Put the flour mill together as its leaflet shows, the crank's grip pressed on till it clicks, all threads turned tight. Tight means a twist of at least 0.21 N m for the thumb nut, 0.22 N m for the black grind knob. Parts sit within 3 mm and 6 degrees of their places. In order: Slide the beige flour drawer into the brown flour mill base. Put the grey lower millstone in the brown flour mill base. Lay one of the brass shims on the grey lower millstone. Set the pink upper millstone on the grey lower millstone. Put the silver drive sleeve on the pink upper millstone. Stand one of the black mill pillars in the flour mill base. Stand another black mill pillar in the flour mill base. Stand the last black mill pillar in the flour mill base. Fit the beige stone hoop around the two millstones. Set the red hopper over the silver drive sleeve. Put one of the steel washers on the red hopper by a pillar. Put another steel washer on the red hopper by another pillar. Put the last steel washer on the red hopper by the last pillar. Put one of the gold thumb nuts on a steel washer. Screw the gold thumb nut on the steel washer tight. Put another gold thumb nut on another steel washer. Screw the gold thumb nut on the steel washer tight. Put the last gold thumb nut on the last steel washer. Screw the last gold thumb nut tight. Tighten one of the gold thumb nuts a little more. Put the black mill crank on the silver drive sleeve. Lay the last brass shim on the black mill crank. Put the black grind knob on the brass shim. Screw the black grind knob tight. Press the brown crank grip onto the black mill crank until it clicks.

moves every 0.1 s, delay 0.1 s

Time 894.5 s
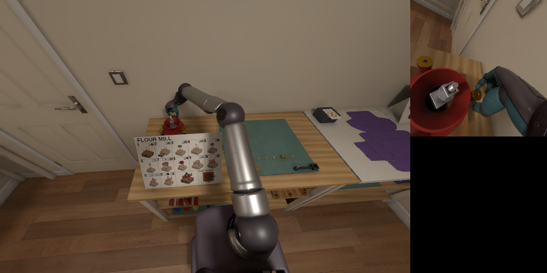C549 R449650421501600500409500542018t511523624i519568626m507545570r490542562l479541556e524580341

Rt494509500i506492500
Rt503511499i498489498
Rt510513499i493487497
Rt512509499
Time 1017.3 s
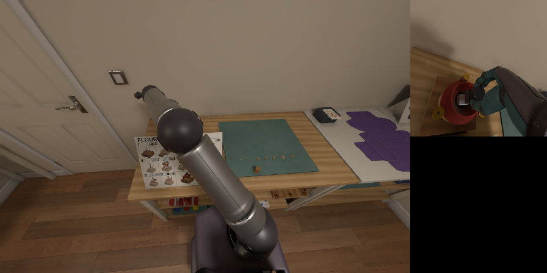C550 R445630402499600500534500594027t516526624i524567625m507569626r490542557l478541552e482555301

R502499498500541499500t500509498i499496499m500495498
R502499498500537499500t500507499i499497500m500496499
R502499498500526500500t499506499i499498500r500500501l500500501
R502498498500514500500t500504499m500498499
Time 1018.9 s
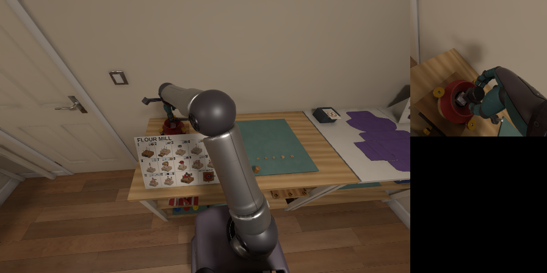C550 R445630402502600498459502591044t515517624i524576626m507577625r490541562l478540557e503547309

R501495500501435502500r500500502
R501494501501433503500r500500502
R502495501500431503500l501500501
R502496500500431503500r500499501
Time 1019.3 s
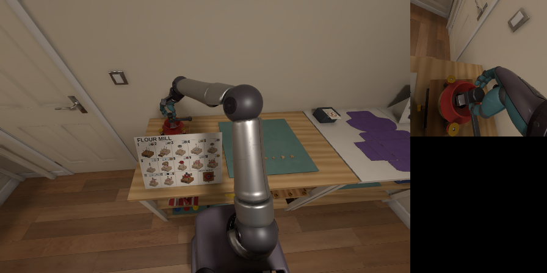C549 R450630401503600500410502543044t515517624i524576626m507577625r490541565l478540558e528556324

R503498500500447502500
R503499499500468502500l500499501
R503499499
hold
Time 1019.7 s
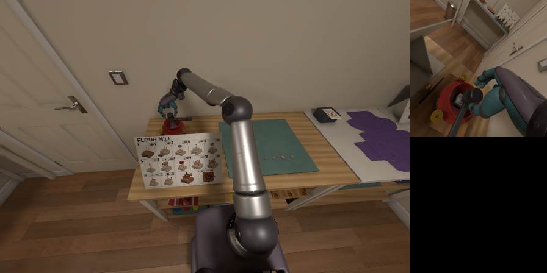C549 R450630401500600501402501481044t515517624i524576626m507577625r490540566l479540559e527573337

hold
Rl501500500
R501500499t500505500i500494500m499491501
R501500499499501500500
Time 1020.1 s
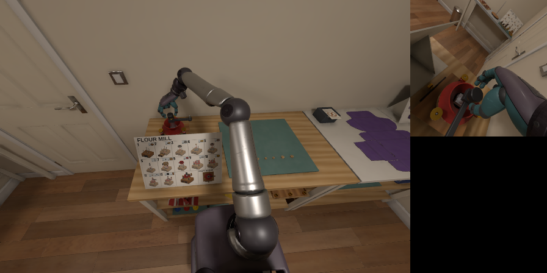C549 R451630401500600501403500478044t515517624i524576626m507577625r490540566l478539560e527574338

R502500499499506499500t500505500i500494500m500495500
R502500499499517499500t500504500i500496500m500497500
R501499499500528500500t500504500
R501499498500536500500t500501500m500499500
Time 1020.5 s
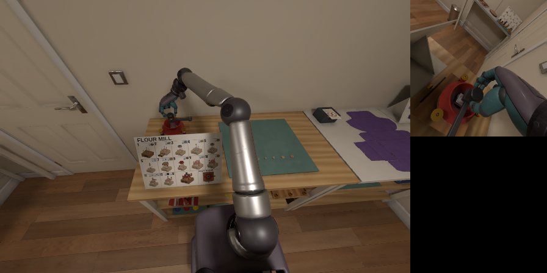C549 R451630402501600499401501487032t515522624i524569626m506569626r490540566l479539560e529570336

R501499498500540500500t501508498i499495498m500496498r500500499l500500499
R501499499500541500500t502517496i498492498m500492497r500500497l500500497
R501499499501541500500t502521494i498490497m500490496l501500497
R502498499501540500500r500500497
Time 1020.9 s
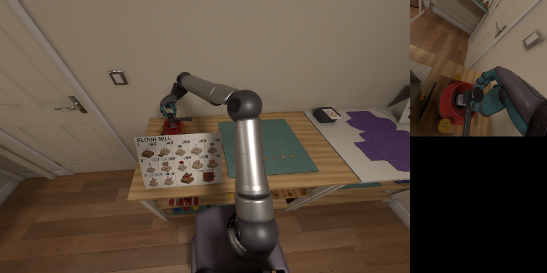C549 R450630401501600499403501525028t514524624i524566625m506568625r490540565l479539559e530561329

R502498499501540500500t503522494i499490497m499489496r500500497l501501497
R502498499501540500500t502519495i499491498m499490497
R502498499501541500500t503520495i499490498m499489497r500500497
R502498499500541500500t503519495i499491498m500490497r500501497l500500498
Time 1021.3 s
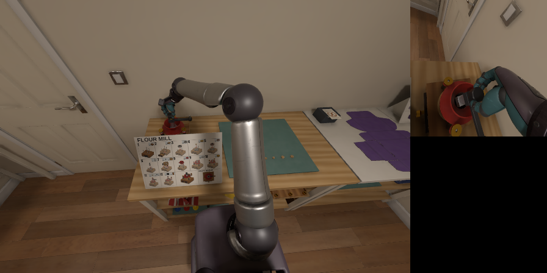C549 R451630401500600499424501565027t514525624i524566625m506567625r490540561l479540555e524551318

R502498499500541500500t502516496i499492498m500491497l500500498
R501498499500541499500t502513497i499493498m500493497r500501497l500500498
R501498499501541499500t501510498i499495499m500494498l500501498
R501498499501541499500t501508499m500495499r500501498
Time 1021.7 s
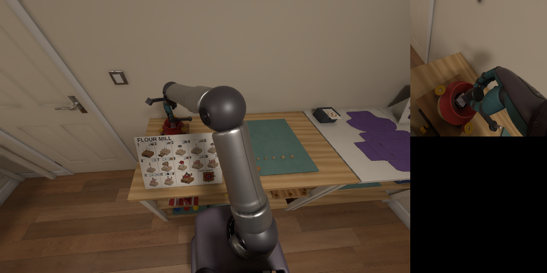C550 R445629402500600499460501592027t515525624i524566625m506568625r490541558l479540553e504546308

R501498499501541499500t501508499i499496499
R501498498500541499500t501507499r499502499l500501499
R501498498500541499500t501503499i499498499m500497499r499502500l500501500
R501499498500541500500r500501502l500500501
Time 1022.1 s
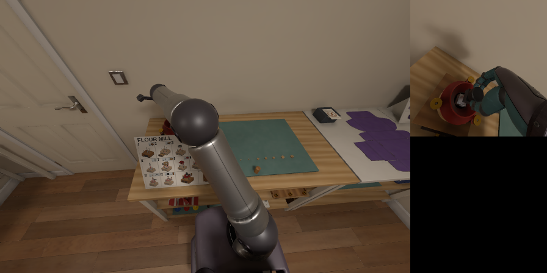C550 R445629402500600499504501600028t515524625i524567625m507568626r490542556l478541551e490550302

R501499498500541500500t500503499r500499503l501499502
R501498498500541500500t500504499r500499503l501499503
R501498498500540499500t500509498i500495499m499494498l501500501
R501498498500540499500t501512498i499493499m499493498r500501499l500501499
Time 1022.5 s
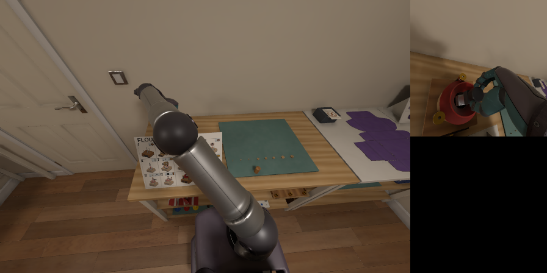C550 R445629402500600499548501588029t515524624i524567625m507568626r490542559l479541553e479559302

R501499498500536499500m499492497r500501498
R501499498500525500500r500501497l500501498
Rt501506499i500496499m500495499r500500499l500500499
Rt500501500i500499500m500499500r500500501l500500501
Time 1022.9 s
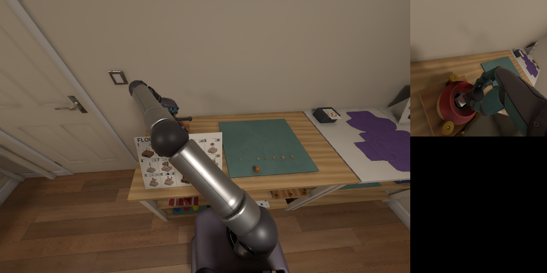C550 R445629402500600500579500561028t515525624i524567626m506568626r490543557l478542552e473570308

R501498498500492500500t500498500i500502500m500502500
R502499499500472500500t500496500i500504500m500504500
R502499498500452500500t500492499i500509499m500508499r500499502l500500501
R502499498500439501500t500493500r500500502l501498503
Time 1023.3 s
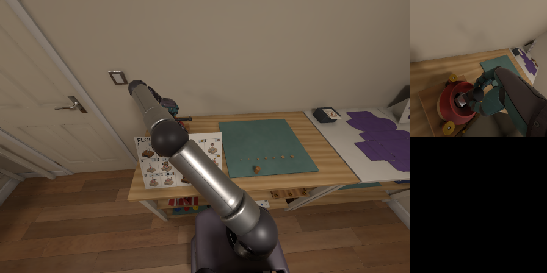C550 R445629402500600500576500565032t515523624i524569626m506570626r490543558l478542553e474569307

R502499498500433501500t500497500r500497504l500499503
R502500498500431501500i500501500m500501500r500498504l501498504
R501500498500431501500r500499504
R501499498501432501500r500500502l501499503
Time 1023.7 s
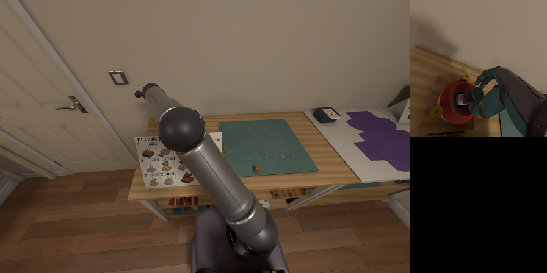C550 R445629402500600498516502599045t515517624i524577625m506577625r490540562l478540556e487552302

R501497499502434501500r500500502
R501496499502436502500r500500502
R501496500501436502500l500500501
R501496500501435502500
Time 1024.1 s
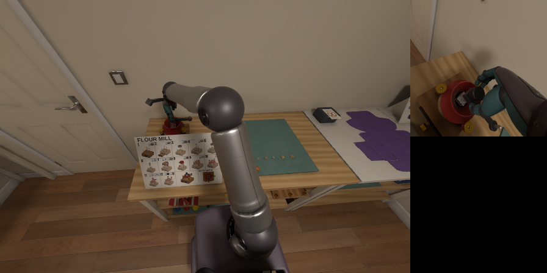C550 R445630402502600498438503579044t515517624i524576625m506577625r490540566l479539559e513549316

R502495501501432503500
R502495500500431503500
R503496501500432503500
R504498500499448502500
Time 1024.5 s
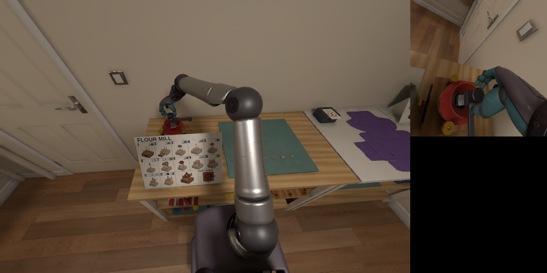C549 R450630401502600500403502526044t515517624i524576625m506577625r490540566l479539560e529560329

R504500500499468502500
hold
hold
hold
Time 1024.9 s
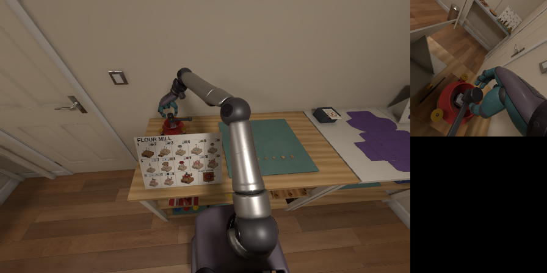C550 R445629402500600499402500480044t515517624i524576625m506577625r490540566l479539560e521573338

hold
R501499499501501500500t500505500i499495500m500495500
R501498499501503500500
R502498499501513500500m500495500
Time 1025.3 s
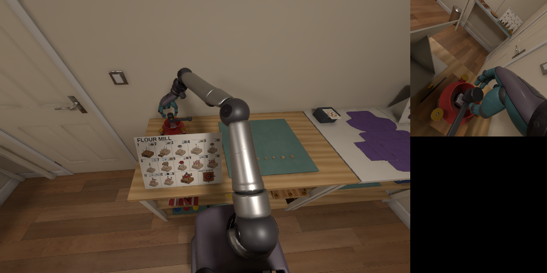C549 R451630402500600500402500480040t515519624i524574625m506574625r490540566l479539560e527574338

R502499499501525500500t500504500i500496500m500495500
R502499498501535501500t500504500i500496500m500495500
R501499498501539501500t500499500i500499500m500499500
R501499498500540501500t501506499i500499500m500498499r500500499l500500499
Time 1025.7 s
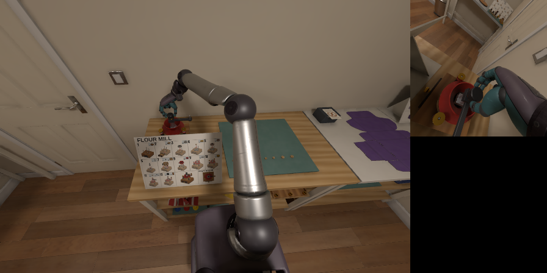C549 R451630401500600500400500507031t514523625i523569625m506569626r490540566l479539560e531564331

R501499499500540500500t502515497i499495499m500495498r500500497l501500497
R501499499500540500500t503523493i499491497m500490496
R501498499501540500500t503521494r500500497
R501498499501540500500t502522493i499489497m500488496r500500497l501500497
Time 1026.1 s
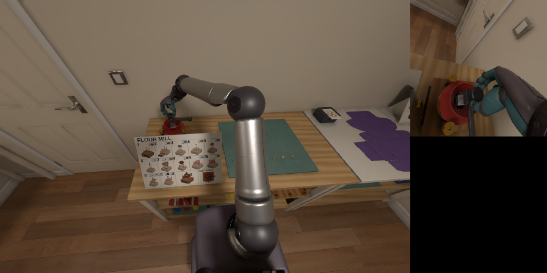C549 R451630401500600500410501544028t515525624i523568625m506568625r490540564l479539557e529556324

R501498499501541500500t502521494
R501498499500541500500r500500497
R501498499500541500500r500500497l500500498
R501498499500540500500
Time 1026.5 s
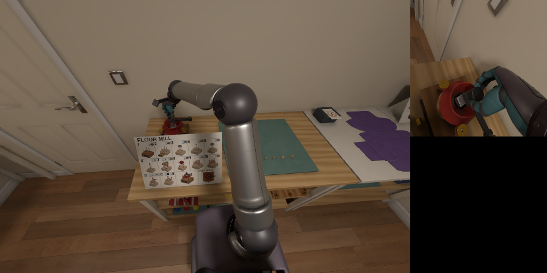C549 R451631402500600500444500583027t515525624i524567625m507568625r490540560l479539554e514548310

R501497499501540500500
R501497499501540500500t502520494i499491498m499489497r500501498l500501498
R501497499501541499500
R501497499500541499500
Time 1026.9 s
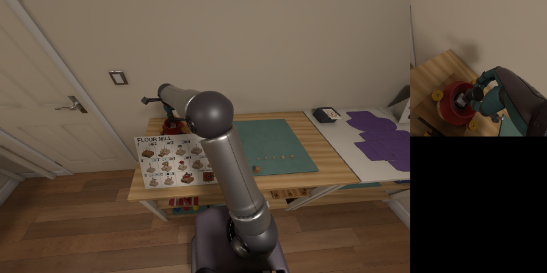C550 R445629402499600500479500598027t515525624i524568625m507568625r491540558l479539553e497547304

R501498499500541500500t502519495m500490497r499501499l500501499
R501498499500541500500t502518495i499492498
R501498499500541500500t501517496m500491497r499501499l500501500
R501498499500540500500t501516496i499493498m499492497r500502499l500501500
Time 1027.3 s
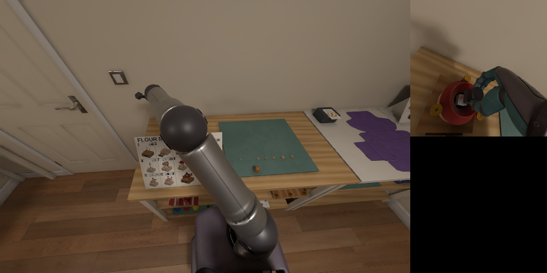C550 R445629402500600500530500596028t515525624i524567625m507568625r490541557l478541551e482555300

R501498499500540500500t501515497i498494499
R501498498500540500500t502514497m500493498
R501498498500538500500i499495499
R501498498500528500500t501513497
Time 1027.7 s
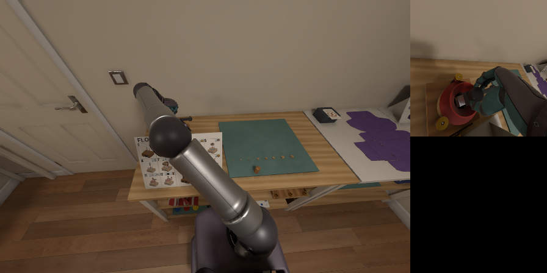C550 R445629402500600500564500577028t515525624i523568625m506568625r490543556l478542551e475564303

R501498498500516500500t501509498i500496499m500495498
Rt500503500i499499500m500498500
R501498498500497500500t500499500i499501500m500501500
R501498499500478500500t500497500i499503500m500503500
